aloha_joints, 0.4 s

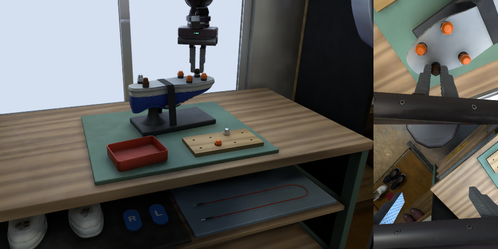R joints 154 13 -113 124 -46 47 -153, 308 5 380, 0 0 -100, 0 100 0, 110. L joints -54 116 30 87 -64 16 114, 466 477 170, 0 0 -100, -8 100 0, 15. Torso joints 799. Base. Camera -504 235 406, 89 25 -39, 28 -96 1
[-0.947, 2.027, 0.530, 1.527, -1.112, 0.275, 1.985, 0.14, 2.682, 0.234, -1.967, 2.173, -0.801, 0.817, -2.662, 1.00, 0.799, 0.000, 0.000, 0.000]

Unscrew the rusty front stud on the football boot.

[-0.949, 2.026, 0.539, 1.522, -1.123, 0.279, 2.337, 0.00, 2.683, 0.235, -1.966, 2.175, -0.801, 0.817, -2.660, 1.00, 0.800, 0.000, 0.000, 0.000]
